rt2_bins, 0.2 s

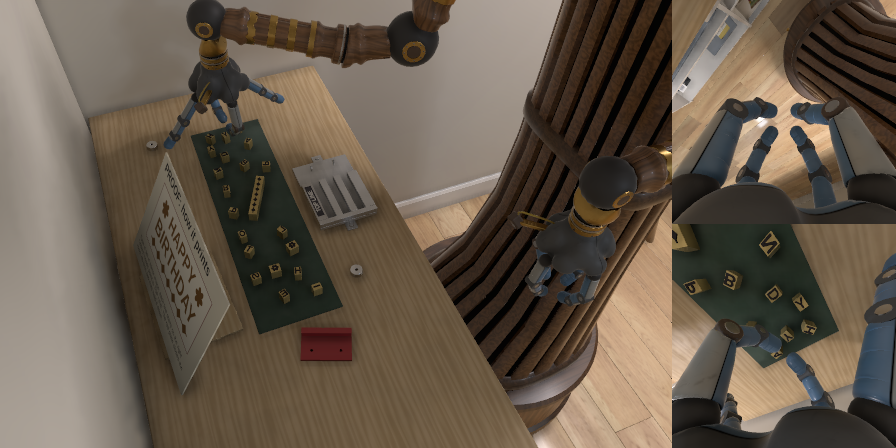R 599 -448 867, 0 0 -100, 14 -99 -1, 18, tips 0 -19 163, 144 0 159, 0 19 163, -144 0 159. L 177 240 874, 0 0 -100, -1 -100 0, 34, tips 0 27 179, 27 0 179, 0 -27 178, -27 0 179. Base. Camera 826 639 1844, -27 -57 -78, -91 42 0

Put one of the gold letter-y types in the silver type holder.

0 129 128 128 128 128 128 233 128 128 128 128 128 128 128 128 128 128 128 128 128 128 128 128 128 128 210 128 128 128 128 128 128 128 128 128 128 128 128 128 128 128
